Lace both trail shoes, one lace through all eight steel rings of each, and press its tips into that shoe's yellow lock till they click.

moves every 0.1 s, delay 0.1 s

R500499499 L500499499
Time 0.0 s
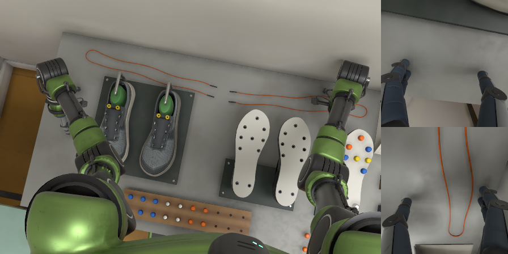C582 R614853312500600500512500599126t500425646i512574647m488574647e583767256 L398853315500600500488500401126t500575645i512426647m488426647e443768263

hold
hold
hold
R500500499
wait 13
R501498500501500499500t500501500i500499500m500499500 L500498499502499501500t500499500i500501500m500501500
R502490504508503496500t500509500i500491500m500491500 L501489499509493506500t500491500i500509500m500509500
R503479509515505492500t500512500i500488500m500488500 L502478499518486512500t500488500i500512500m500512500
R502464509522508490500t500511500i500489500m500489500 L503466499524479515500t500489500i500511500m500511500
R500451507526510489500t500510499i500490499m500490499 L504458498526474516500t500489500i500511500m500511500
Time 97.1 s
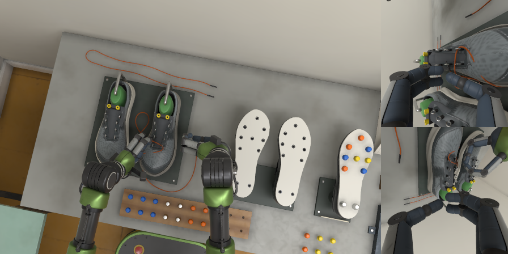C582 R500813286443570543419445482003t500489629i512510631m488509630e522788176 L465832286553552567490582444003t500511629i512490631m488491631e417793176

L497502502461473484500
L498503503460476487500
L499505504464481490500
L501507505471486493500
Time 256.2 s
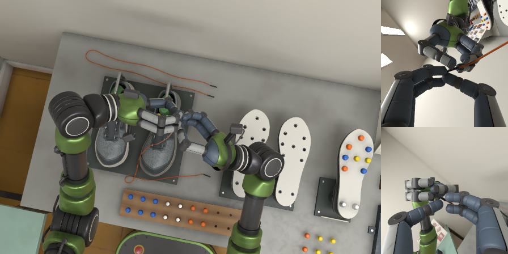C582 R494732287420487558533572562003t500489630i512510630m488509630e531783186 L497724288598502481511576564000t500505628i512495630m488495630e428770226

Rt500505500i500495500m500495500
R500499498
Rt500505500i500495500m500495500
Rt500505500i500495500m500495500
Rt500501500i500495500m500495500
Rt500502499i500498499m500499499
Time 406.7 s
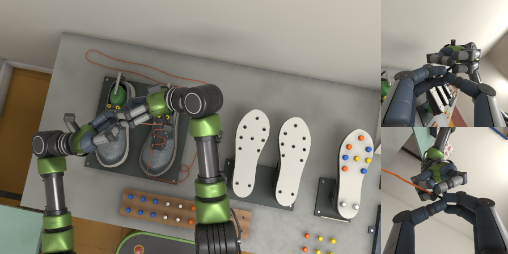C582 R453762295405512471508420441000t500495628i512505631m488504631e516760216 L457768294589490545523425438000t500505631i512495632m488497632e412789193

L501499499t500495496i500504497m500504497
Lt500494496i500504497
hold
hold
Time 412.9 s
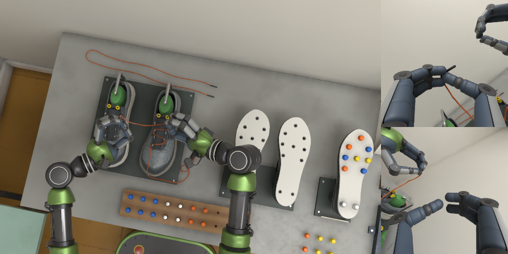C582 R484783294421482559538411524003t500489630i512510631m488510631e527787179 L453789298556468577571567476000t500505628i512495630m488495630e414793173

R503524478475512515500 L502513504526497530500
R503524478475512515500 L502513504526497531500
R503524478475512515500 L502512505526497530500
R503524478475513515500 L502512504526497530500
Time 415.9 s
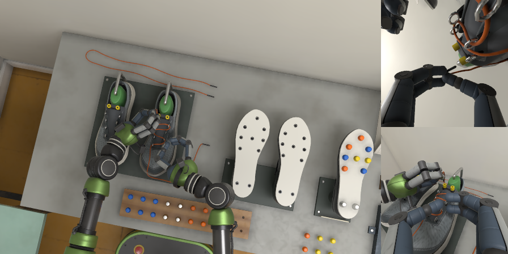C582 R483820285462534586592501540003t500489630i512509631m488510631e523793158 L474818307580484558471574561000t500505628i512495631m488495630e418792182

R502480516474518504500 L501503499
R503480517472520505500 L500503500
R502480518471521505500 L500503500
R502480519470522505500 L500503499
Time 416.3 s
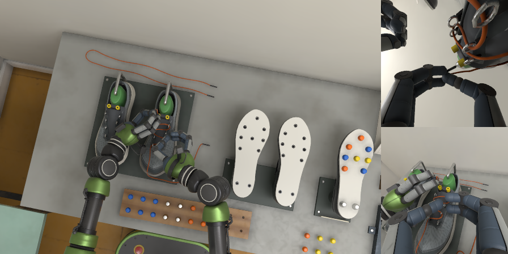C582 R484815290477558578597513519003t500489630i512510631m488510631e521791165 L474819307580484558472575560000t500505628i512495631m488495630e418792182

R500482520469523505500 L500503499
R499486520469526506500 L500502499
R496491521468529507500 L500502499
R494495521468531507500
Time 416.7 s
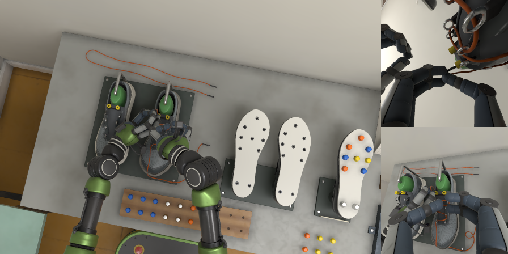C582 R485810297493582557597520485003t500489630i512510631m488510631e518786181 L474820307580484558472575560000t500505628i512495631m488495630e418792183

R492498521468532507500
R491500521468533506500
R490501521468533506500
R491501520471531506500
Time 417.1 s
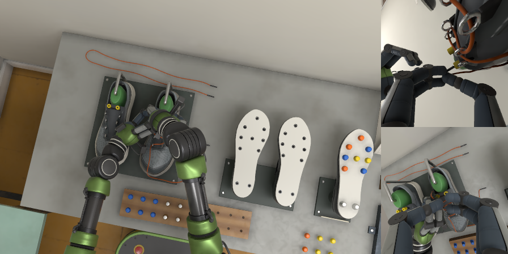C582 R482810304502597523582512444003t500489630i512510631m488510631e512774201 L474821307580484558472575560000t500504628i512495631m488495630e418792183

R494501513480522504500
hold
R500499500497504501500 L501499498
hold
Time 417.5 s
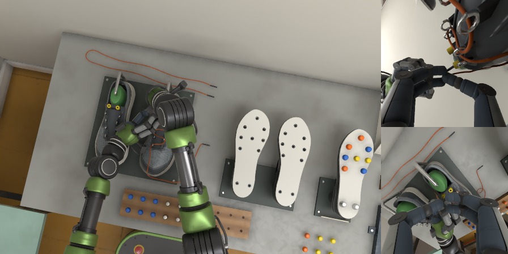C582 R480811309501600500565499424003t500489630i512510631m488510631e509765211 L474821307580484558472575559000t500504628i512495631m488495630e418792182

hold
hold
R500500499
hold
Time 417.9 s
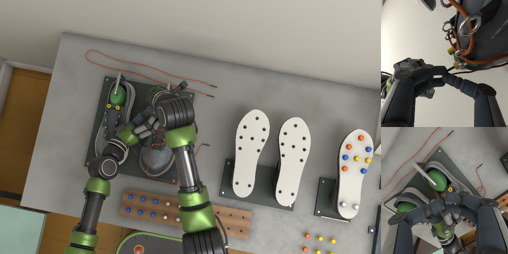C582 R480811308500600500565500424003t500489630i512510631m488510631e509765211 L474821307580484558472575560000t500504628i512495631m488495630e418792182

hold
R500500498
hold
R500500499
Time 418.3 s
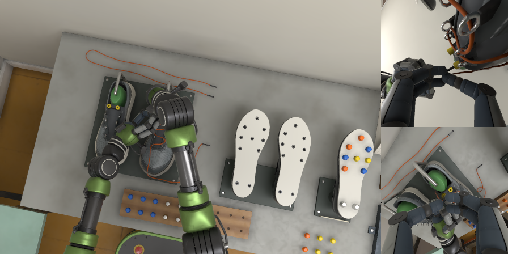C582 R480811308500600500565500424003t500489630i512510631m488510631e509765211 L474821307580484558472575560000t500504628i512495631m488495630e418792182

R500499499
hold
R498502499 L500500499499500499500
R494507500 L500500499498500497500
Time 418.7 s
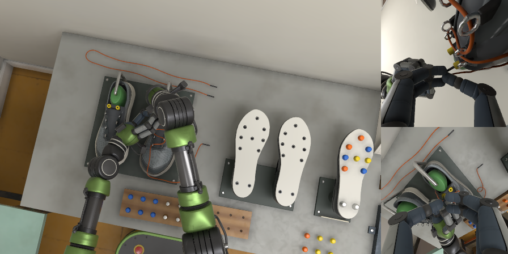C582 R480811308500600500565500424003t500489630i512510631m488510631e509765211 L474821307580484558472575560000t500504628i512495631m488495630e418792182

R490513500 L500501499497500496500
R488517501 L501502499496500495500
R489519500 L501502499496500495500
R493517500 L501502499496500495500
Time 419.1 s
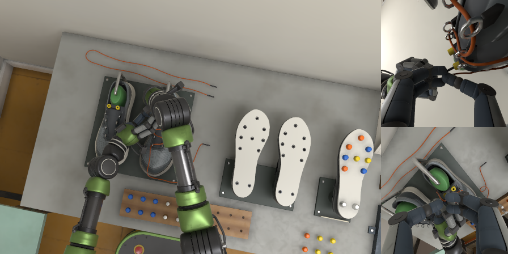C582 R476816309500600500565500424003t500489630i512510631m488510631e507764211 L474821307579483559475579557000t500504628i512495631m488495630e418792183

R497514499 L500502498497500496500
R499510499
R500508499 L501501498
R500506499 L501501499
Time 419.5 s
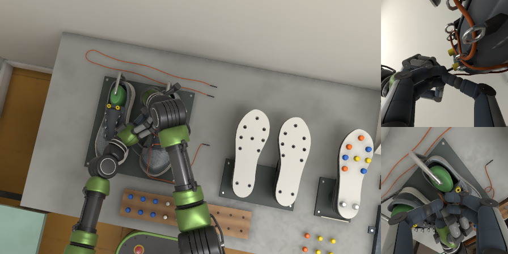C582 R475821309500600500565500424003t500489630i512510631m488510630e507763212 L474822307578481559479581554000t500504628i512495631m488496630e418792183

R501506498
R501507497 L501501500
R502509496 L502501500
R502509496
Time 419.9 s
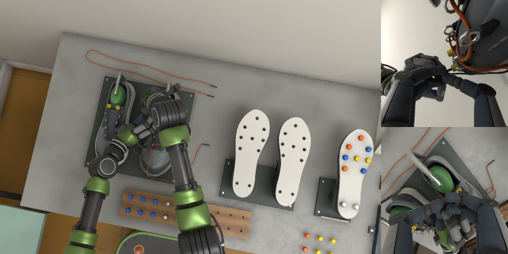C582 R475822309500600500565500424003t500489630i512510631m488509629e507763212 L474823307578481559479581554000t500504628i512495631m488496630e418792184

R502510496 L502500500t500498499
R502510495m500502504
R502510495m500503505
Rm500504506 L501499500
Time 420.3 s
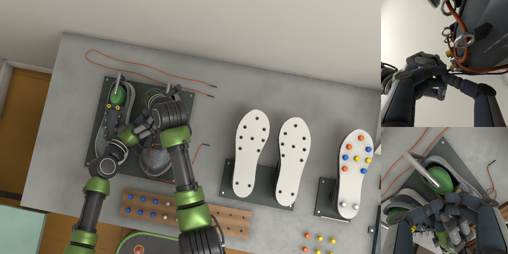C582 R476824309500600500565500424002t500489630i512510631m488506627e507764211 L474823307578481559479581554000t500505628i512496631m488496630e418792184

Rm500506507
Rm500507507
R500506496m500508508
Rm500509508
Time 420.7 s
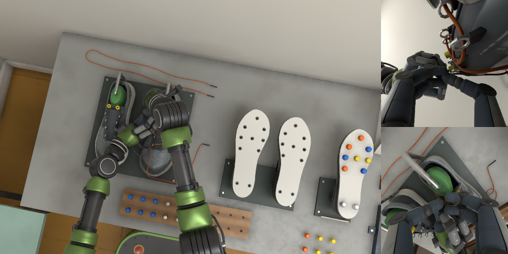C582 R476824309499600500565500424001t500489630i512510631m488506627e508764211 L474824307579481559479581554000t500505628i512496631m488496630e418792184

L501497500
Rm500510509
Rm500511509 L500499499
hold
Rm500512509
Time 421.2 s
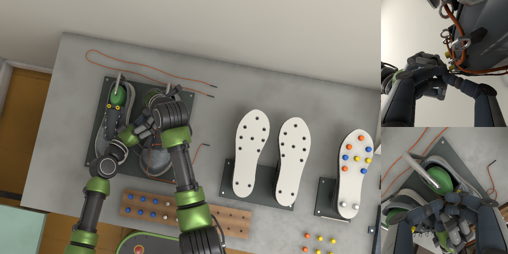C582 R476824309499600500565500424002t500489630i512510631m488507629e507764211 L474824307578481559479581554000t500505628i512496631m488496630e418792184

Rm500512509
Rm500513509 L500499499500500500500
hold
Rm500514510
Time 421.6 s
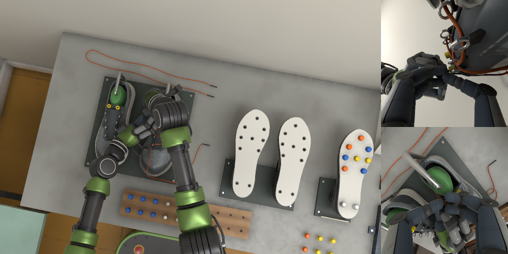C582 R476824309499600500565500424002t500489630i512510631m488508629e507764211 L474824306578480559479581555000t500505629i512496631m488496630e418792184

hold
Rm500514510
Rm500515510 Lt500499499i500499498m500499500
Lt500503500i500496499m500496500
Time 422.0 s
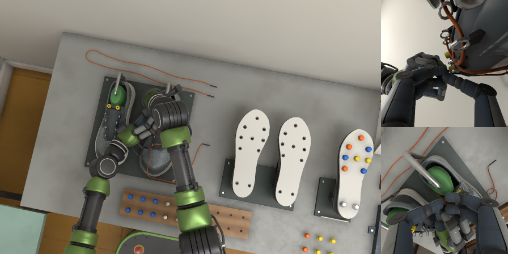C582 R476824309499600500565500424003t500489630i512510631m488508630e507764211 L474824306578480559479581555000t500505628i512496631m488496630e418792184

Lt500505501i500494500m500495501
Rm500515509 Lt500506501i500494500m500495501
Rm500515509 Lt500506502i500493500m500495502
Rm500515509 Lt500506503
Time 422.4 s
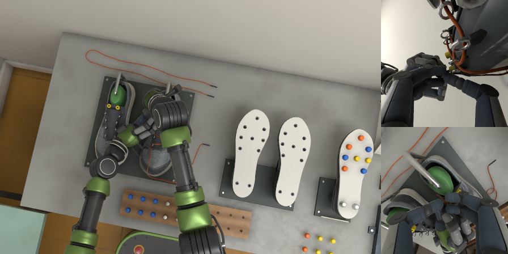C582 R476824309499600500565500424003t500489630i512510631m488509630e507763211 L474824306578480559479581555000t500509628i512493629m488492630e418792184

Li500494501
Rm500515509 Li500495502
L502499500i500495503m500501500
R501506495 L502497501m500501500
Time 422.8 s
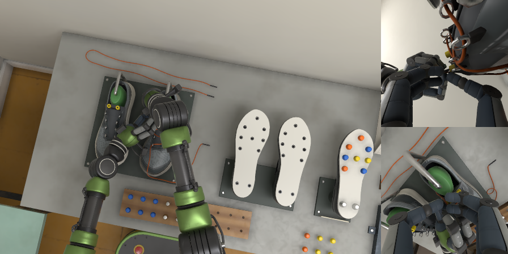C582 R476824309499600500565500424003t500489630i512510631m488510631e507763212 L474824306578481559479581554005t500513630i512491629m488490631e418792184

R500496497
R500484497m500514508 L501497500500500501500t500499500i500496504
R502473495 L497495498502500507500i500496504
R506467491m500509504 L492492494505499512500t500499499i500497504
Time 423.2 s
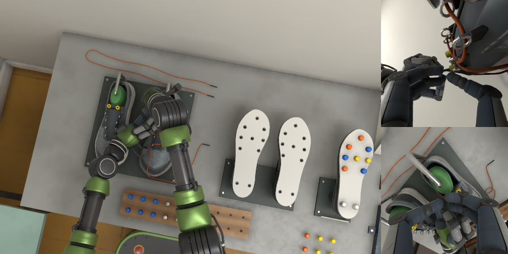C582 R476819309500600499565500424008t500489630i512510631m488519638e507764211 L474823307579482559478581555005t500512630i512488631m488491631e418792183

R512467485m500500499 L487486489505499513500t500499499i500499502
R518470480m500490494 L484480486504499510500t500499499i500503499
R522474477m500488493 L484476486
R523476477m500490494 L486476488501500502500i500503498
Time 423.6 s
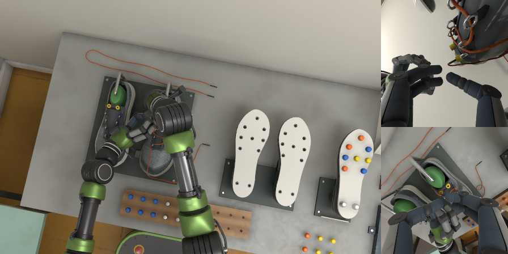C582 R481809303500600500565500424006t500489630i512510631m488515634e510769206 L469818303580490559467574558004t500511630i512489632m488491631e417793176

R522478478 L491483492
R519482480
R512488486
R506494493
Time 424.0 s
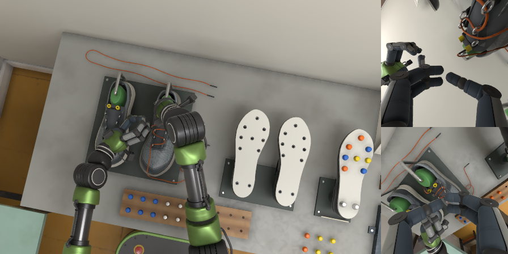C582 R487803297500600500565500424003t500489630i512510631m488510631e513773202 L466814301580490559467574558003t500511629i512490631m488491631e416793173

L500499499
hold
hold
R500502497506489492500t500496500i500504500m500504500 L498497497501501502500
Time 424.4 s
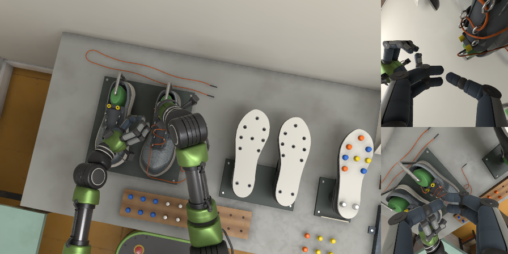C582 R488802297500600500565500424003t500489630i512510631m488510631e513773202 L466813301580490559467574558003t500511629i512490631m488491631e416793173

R501504496512478484500 L496494495502502505500
R501507494517470477500m500503500 L494492494502502507500
R502507494518467475500 L493491493502502507500
R502507493517467475500 L493491492502503508500
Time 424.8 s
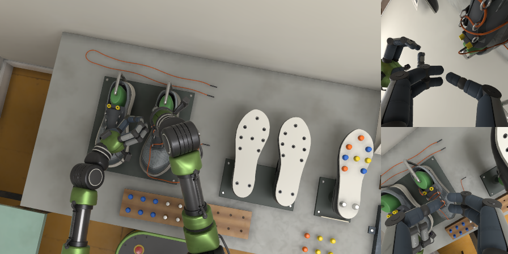C582 R489804296519596519584494446011t500485630i512513631m488513631e511777196 L465812300582494557464571560003t500511629i512490631m488491631e416793171

R503507494515467474500 L492490492503503509500
R503508494514467474500 L492489492503503510500
R504509495513467473500 L491488492503503510500
R504509494512466473500 L491488491503504510500
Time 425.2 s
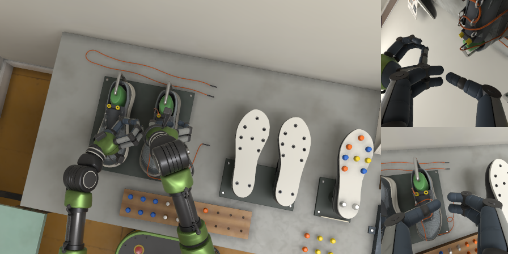C582 R490807295534582546594473479011t500485630i512513631m488513631e511783186 L462808297584502554458565564003t500511629i512490631m488491631e415794169

R504508494512466473500 L491488491503504510500
R505509494510466473500 L491488491503504510500
R505509495509467472500 L491488491503503510500
R505509495508467472500 L491488491503503510500
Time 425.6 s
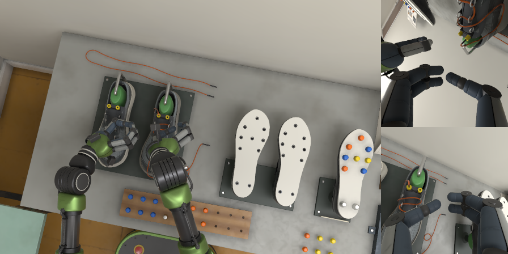C582 R492810294534563570583445510011t500485630i512513631m488513631e513787177 L458805294586510550454557568003t500511629i512490631m488491631e415794168

R505509495508466472500 L490488491503503510500
R506509495507466472500 L490488491503504510500
R507509495506466471500 L491488490503504510500
R506508495505466471500 L492488491503504510500
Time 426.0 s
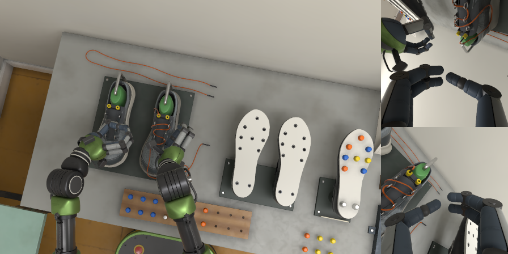C582 R493813293520547586551420531011t500485630i512513631m488513631e515790170 L455801291586519547450549571003t500511629i512490631m488491631e415794167

R507508495504466471500 L491488491503503510500
R507508496503466471500 L491488491503503511500
R507509496502466471500 L491488491503503510500
R507508496501466471500 L491488491503504510500
